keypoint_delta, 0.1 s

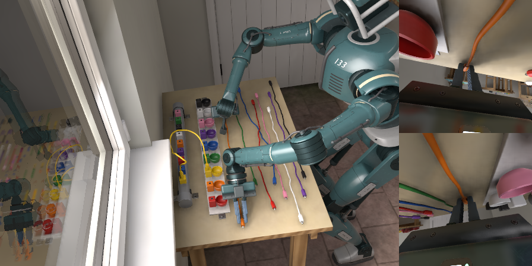R -26 1167 1403, -4 70 71, -100 1 -7, 12. L 8 1167 845, 4 70 -71, 100 0 6, 12. Base. Camera 1182, -8 67 74, 99 11 0

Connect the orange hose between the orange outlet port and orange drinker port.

R499476504491509489514508492 L499475496490509509513508509 B500500500
